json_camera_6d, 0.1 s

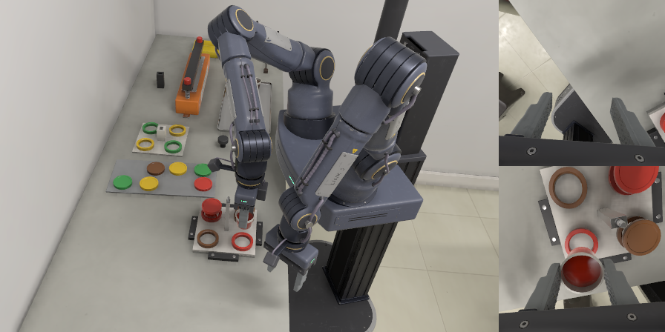R -11 125 1151, -8 75 66, 17 -64 75, 47. L 82 253 1051, -8 76 65, -75 -47 46, 66. Base. Camera 962, 8 -76 -65
{"right": {"position": [-0.011, 0.125, 1.151], "rotation": [-0.981, -0.176, 0.076, 0.173, -0.637, 0.751], "gripper": 0.047}, "left": {"position": [0.082, 0.253, 1.051], "rotation": [-0.651, 0.451, -0.610, -0.754, -0.471, 0.458], "gripper": 0.066}, "base": [0.000, 0.000, 0.000]}

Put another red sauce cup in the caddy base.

{"right": {"position": [-0.014, 0.152, 1.174], "rotation": [-0.980, -0.181, 0.085, 0.182, -0.629, 0.756], "gripper": 0.045}, "left": {"position": [0.081, 0.252, 1.052], "rotation": [-0.652, 0.451, -0.610, -0.754, -0.471, 0.458], "gripper": 0.066}, "base": [0.000, 0.000, 0.000]}
